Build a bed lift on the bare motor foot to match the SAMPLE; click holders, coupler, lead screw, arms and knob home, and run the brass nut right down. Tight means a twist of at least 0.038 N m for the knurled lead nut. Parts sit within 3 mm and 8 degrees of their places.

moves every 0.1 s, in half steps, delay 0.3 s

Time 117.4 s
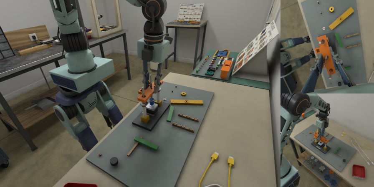C531 R506575388494600508585509448031e438459402

hold
hold
R500498500504500499500
R500494500505500497500
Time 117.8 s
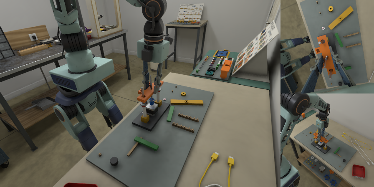C531 R506575388494600507584509447032e438459402

hold
R500496500502496500500
R500500500500494500500
R500500498500496500500
R500500500
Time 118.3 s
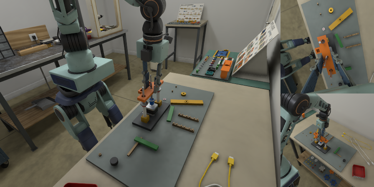C531 R506574388496599509585509448032e437459401

R500502500
R500502500500502500500
R500502500500504500500
R500502500500504500500
